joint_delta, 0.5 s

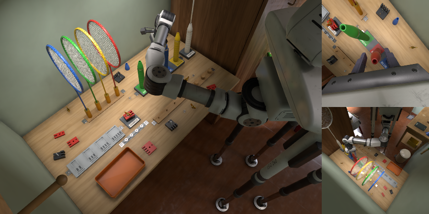R joints 9 100 93 94 97 96 62, 616 -426 205, 33 9 -94, 28 -96 0, 52. Torso joints 607. Base. Camera 574 429 1092, 0 -52 -85, -100 0 0

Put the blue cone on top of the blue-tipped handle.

R497496512413512475588501 B500500500
